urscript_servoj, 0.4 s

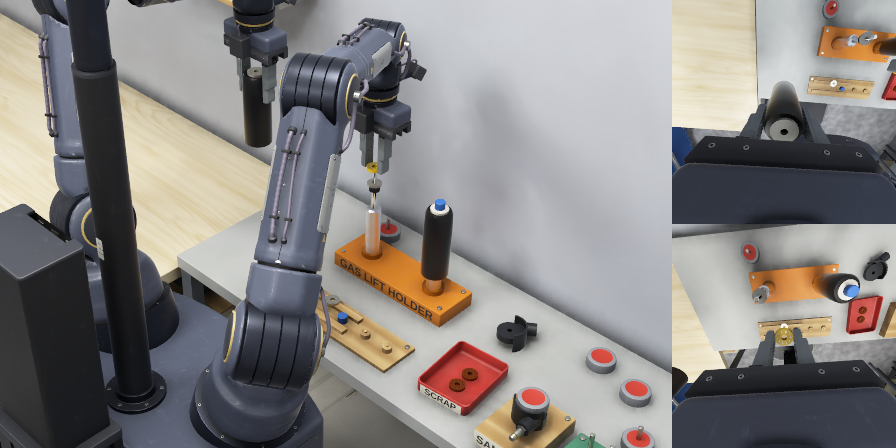R joints -45 49 -25 65 1 78 27, 514 30 270, -1 -1 -100, 0 -100 1, 26. L joints -14 13 -7 86 -19 84 9, 443 245 353, 0 0 -100, -1 -100 0, 50. Torso joints 541. Base. Camera -648 -991 1240, 59 56 -58, 70 -72 1
servoj([-0.7905, 0.8602, -0.4353, 1.1386, 0.0126, 1.3621, 0.4654]) # right
rq_move(195) # right
servoj([-0.2480, 0.2253, -0.1187, 1.4959, -0.3242, 1.4701, 0.1653]) # left
rq_move(140) # left
set_torso([0.541])
set_base([0.000, 0.000, 0.0000])

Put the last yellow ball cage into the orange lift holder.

servoj([-0.7190, 1.0679, -0.4042, 0.8256, 0.0428, 1.4532, 0.4773]) # right
rq_move(255) # right
servoj([-0.2488, 0.2233, -0.1182, 1.4955, -0.3239, 1.4728, 0.1656]) # left
rq_move(163) # left
